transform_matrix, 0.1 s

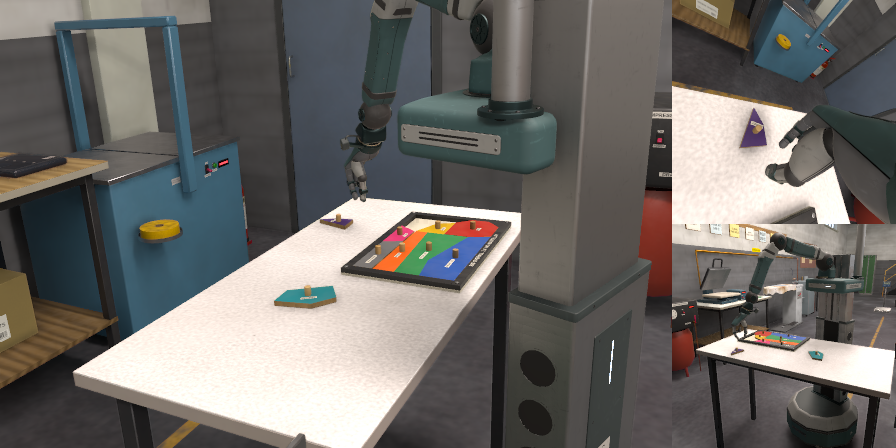R 605 -187 885, -15 5 -99, 93 -34 -15, 18, tips 15 24 124, 15 70 125, 7 43 74. Base. Camera -569 985 1369, 70 -64 -32, -69 -72 -5
matrix: 0.346 0.927 -0.146 0.605 0.938 -0.342 0.052 -0.187 -0.002 -0.155 -0.988 0.885; gripper: 0.018; thumb: 0.015 0.024 0.124; index: 0.015 0.070 0.125; middle: 0.007 0.043 0.074
base: 0.000 0.000 0.000

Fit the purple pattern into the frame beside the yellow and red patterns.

matrix: 0.525 0.851 0.029 0.626 0.839 -0.523 0.153 -0.178 0.146 -0.056 -0.988 0.878; gripper: 0.017; middle: 0.007 0.044 0.074
